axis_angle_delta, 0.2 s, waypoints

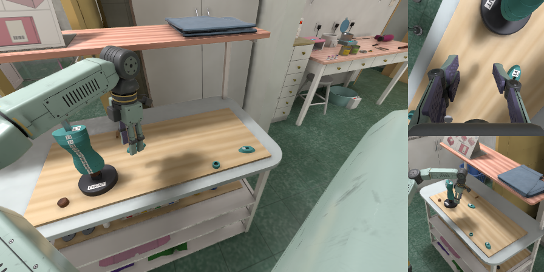R 693 -178 151, 0 17 -99, 99 15 3, 52. Base. Head -43 40. Camera 218 -58 544, 56 -52 -64, -68 -73 0

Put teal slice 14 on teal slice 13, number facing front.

position: 4.3 -2.1 -2.4; rotation: 0.46 0.05 -0.89 9.3
base: 0.0 0.0 0.0
